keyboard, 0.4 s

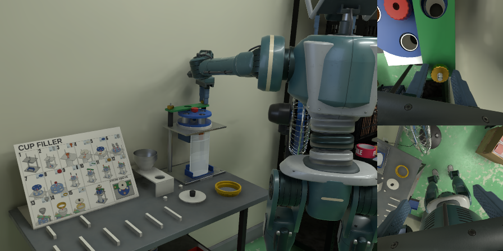R 534 32 1410, 0 100 0, 98 0 -18, 110. L 85 371 1755, 0 100 1, -37 -1 93, 40. Base. Camera 705, 1 27 96, 100 -3 0

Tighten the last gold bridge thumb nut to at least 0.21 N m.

L> q18 x23
